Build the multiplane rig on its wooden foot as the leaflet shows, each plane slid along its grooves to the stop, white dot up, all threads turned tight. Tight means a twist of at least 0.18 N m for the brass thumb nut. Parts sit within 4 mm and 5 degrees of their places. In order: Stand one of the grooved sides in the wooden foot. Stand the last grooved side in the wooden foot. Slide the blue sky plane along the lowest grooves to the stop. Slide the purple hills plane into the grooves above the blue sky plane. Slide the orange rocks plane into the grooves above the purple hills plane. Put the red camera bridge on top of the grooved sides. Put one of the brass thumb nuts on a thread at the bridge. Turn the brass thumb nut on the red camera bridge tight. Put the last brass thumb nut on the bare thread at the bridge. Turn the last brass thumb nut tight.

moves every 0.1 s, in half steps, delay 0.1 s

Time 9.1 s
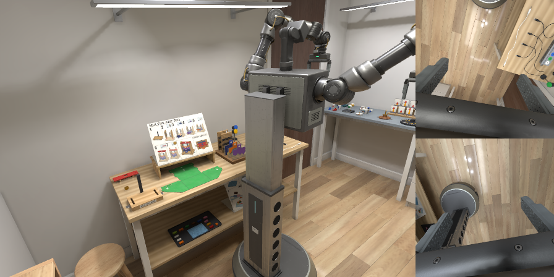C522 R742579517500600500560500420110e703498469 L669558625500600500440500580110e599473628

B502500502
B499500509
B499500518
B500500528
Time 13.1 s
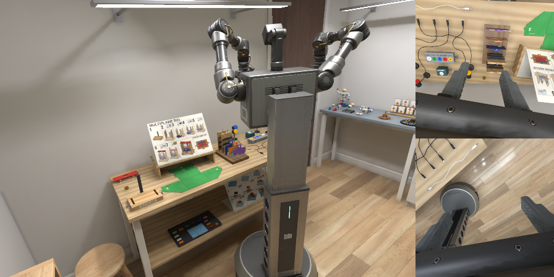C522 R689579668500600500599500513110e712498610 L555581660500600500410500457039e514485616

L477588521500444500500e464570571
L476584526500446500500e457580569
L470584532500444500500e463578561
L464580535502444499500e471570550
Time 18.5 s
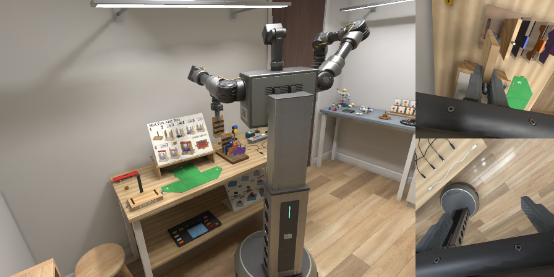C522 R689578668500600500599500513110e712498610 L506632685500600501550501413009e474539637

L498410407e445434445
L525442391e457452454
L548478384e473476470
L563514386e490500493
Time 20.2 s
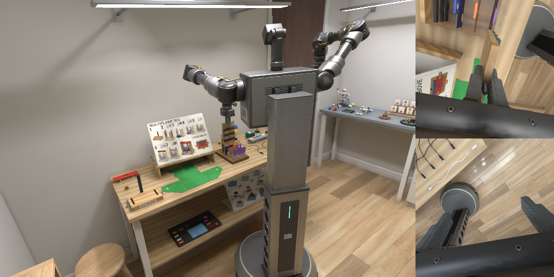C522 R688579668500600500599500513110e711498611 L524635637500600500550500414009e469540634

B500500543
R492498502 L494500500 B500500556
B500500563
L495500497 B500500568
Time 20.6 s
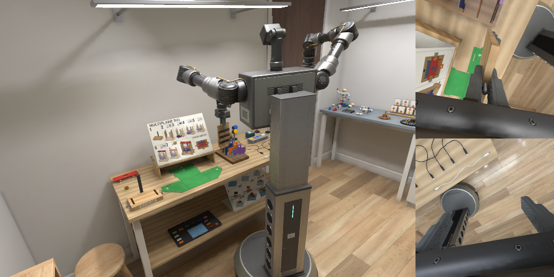C522 R668579683500600500596500528110e700498629 L510635626500600500563500422009e457540614

B500500566
B500500559
B500500547
B500500531
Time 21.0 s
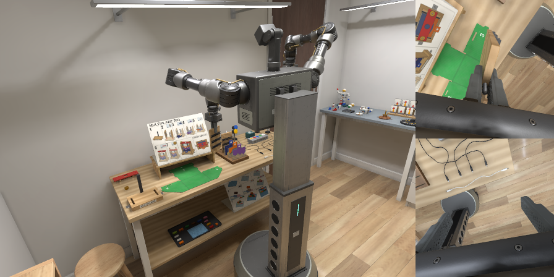C522 R642578695500600500589500545110e683498648 L497635611500600500576500434009e447540591

L502498501 B500500515
R506502500 L503498503
L505498503
hold
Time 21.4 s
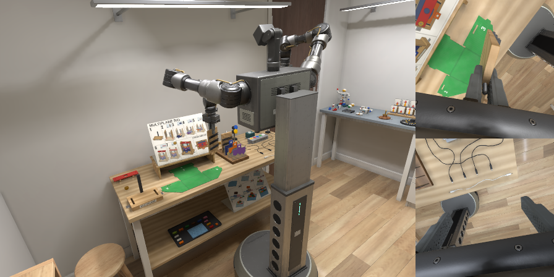C522 R639579696500600500588500547110e681498650 L496635609500600500577500437009e446540587

hold
hold
hold
L482498495
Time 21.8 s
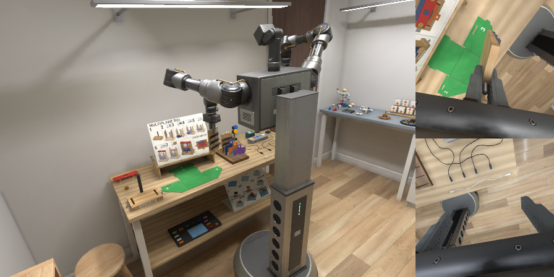C522 R639579696500600500588500547110e681498650 L496635609500600500577500436009e446540587

L459498489
L429504477
L404514463500498500500
L384524452500490500500
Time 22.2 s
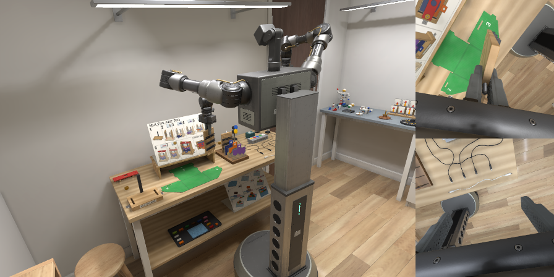C522 R640579696500600500588500547110e681498650 L484636606500600500577500437009e438542575

L378528444500480500500e442524373
L378528438500470500500e453524368
L381526435501462502500e460524364
L386524431501456502500e475528370
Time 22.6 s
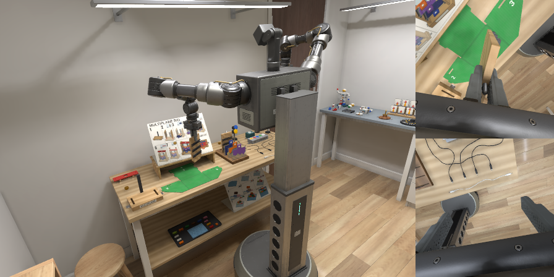C522 R639579696500600500588500547110e681498650 L460642594501600500588500452009e428547549

L386522425501454502500e483524372
L388522422500454500500
L388520416500456500500
L391520413498456501500
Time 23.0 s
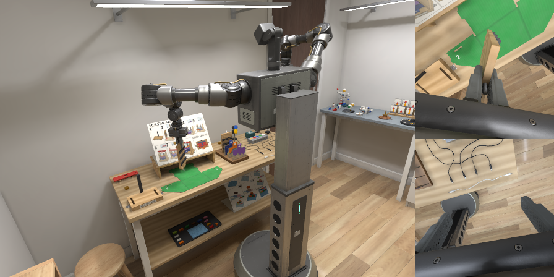C522 R639579696500600500588500547110e681498651 L438647579501600500598499481009e426552525

L395514412499456502500
L397512411501454502500
L398510409501454502500
L400508406500456500500
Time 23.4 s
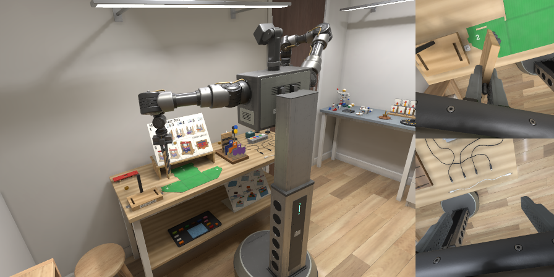C522 R639579696500600500588500547110e681498651 L418650561500600500599500511009e429557506

L398506407498456501500
L396506407499456502500
L393506410499456502500
L389508420501462502500
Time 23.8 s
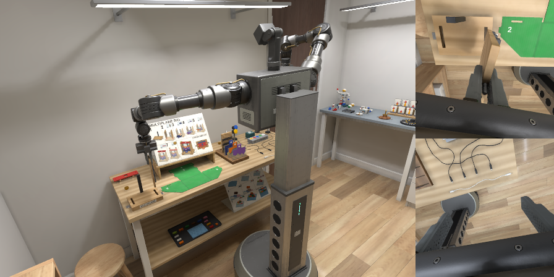C522 R639578696500600500588500547110e681498651 L398651542501600500591500540009e432559498

L385512433501472502500
L386524458499484502500
L394536481
L426544503
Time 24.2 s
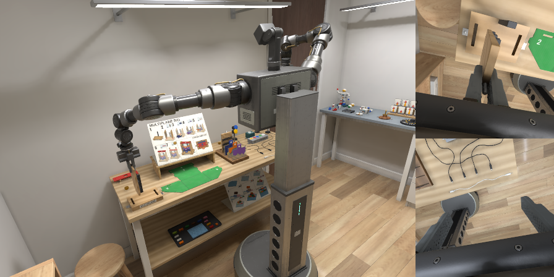C522 R639578696500600500588500547110e681498650 L377656532501600500585499553009e428561511

L459542510
L486526510
L497510505
hold
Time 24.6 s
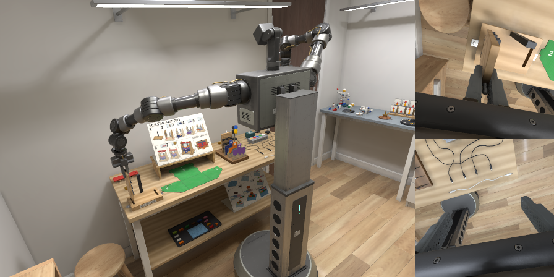C522 R639579696500600500588500547110e681498651 L371662533500600500585500553009e427565520

hold
hold
hold
hold
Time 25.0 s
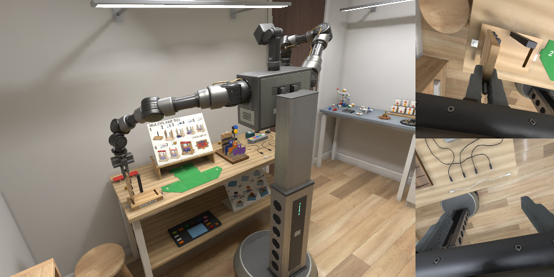C522 R639579696500600500588500547110e681498651 L371662533500600500585500553009e427566520

L501498502
L501496502
hold
hold
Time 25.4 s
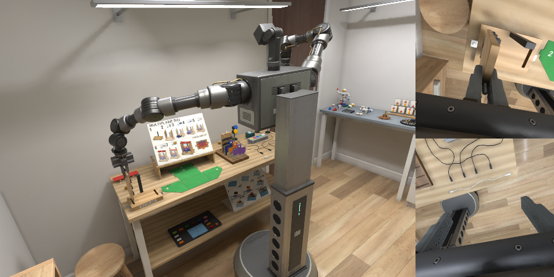C522 R639578696500600500588500547110e681498651 L371662533500600500585500553009e427565521

hold
L500500500
L503502497
L505504494
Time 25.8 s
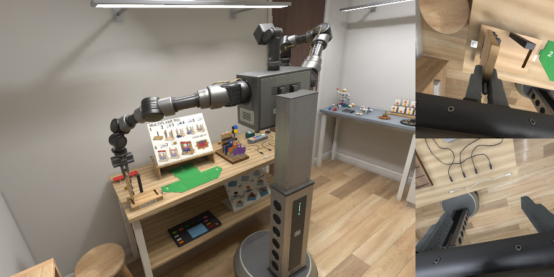C522 R639579696500600500588500547110e681498651 L371662533500600500585500552009e427566521

L504508493
L505510494
L503512495
L501510498
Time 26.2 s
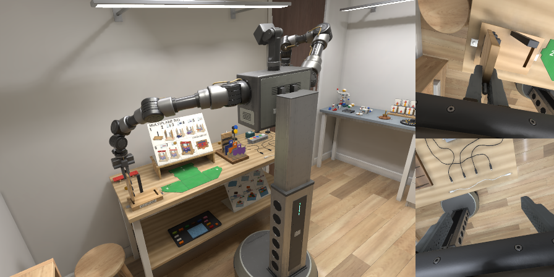C522 R639579696500600500588500547110e681498651 L372664532500600500585500553009e427566520

L502510499
L502510499
L502512499
L500512500
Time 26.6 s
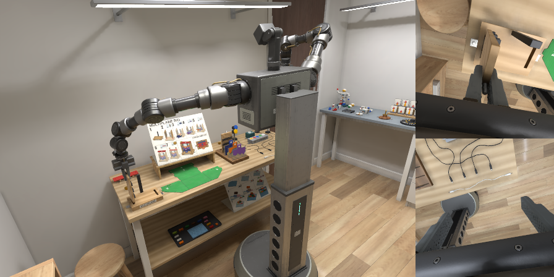C522 R639579696500600500588500547110e681498651 L372666532500600500585500553010e427568520

L500498500
hold
hold
hold
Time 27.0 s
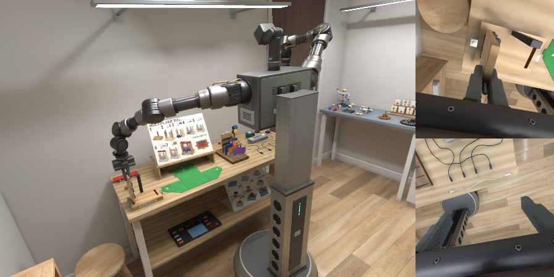C522 R639579696500600500588500547110e681498651 L372666532500600500585500553009e427568520

hold
hold
hold
L500490500
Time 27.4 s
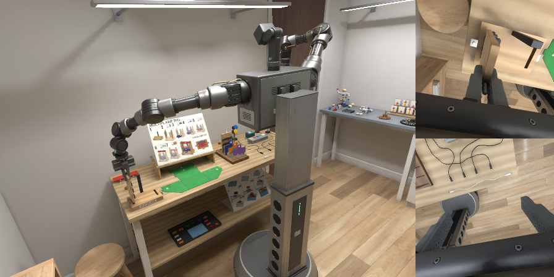C522 R639579696500600500588500547110e681498651 L372666532500600500585500553009e427568520

L500480500
L500474500
L504476499
L504484499
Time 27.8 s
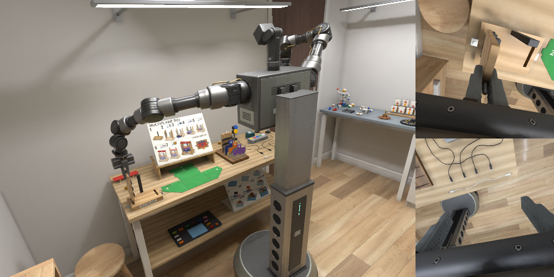C522 R639578696500600500588500547110e681498651 L372662532500600500585500553009e427565518

hold
hold
hold
hold
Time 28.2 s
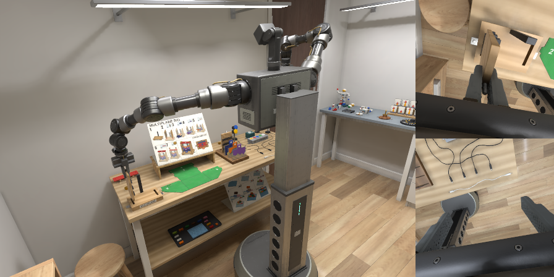C522 R639579696500600500588500547110e681498651 L372662532500600500585500553009e427565518

L500498500
L500500500
L500504500
L500510500
L500512500
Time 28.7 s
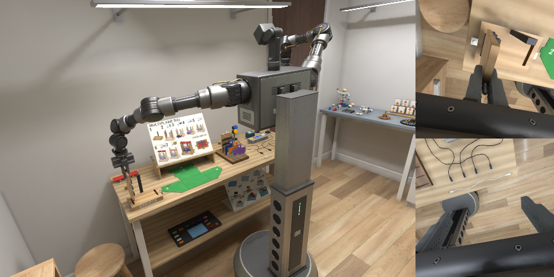C522 R639579696500600500588500547110e681498651 L372662532500600500585500552009e427565519

L500512500
L500510500
L500510500
L502510499
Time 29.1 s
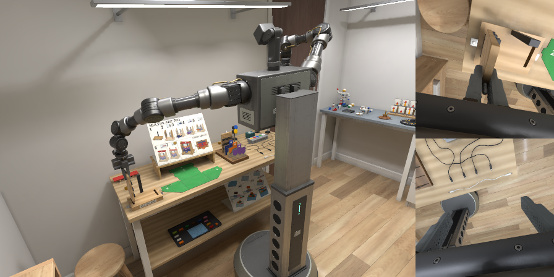C522 R639579696500600500588500547110e681498651 L372665532500600500585500553009e427567520

L502512499
L500512500
L500512500
L500498500
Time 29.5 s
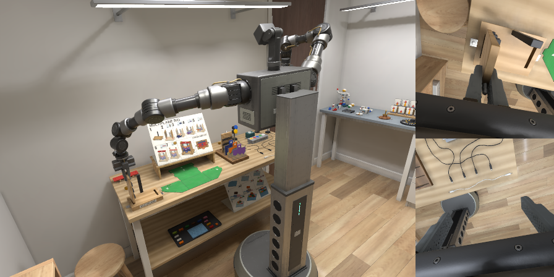C522 R639579696500600500588500547110e681498651 L372666532500600500585500553009e427568520

hold
hold
hold
hold
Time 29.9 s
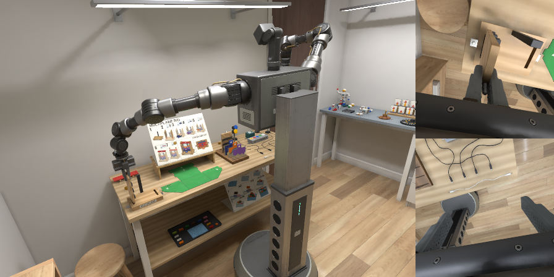C522 R639579696500600500588500547110e681498651 L372666532500600500585500552009e427568520

hold
L501496502
L500494500
L498492501
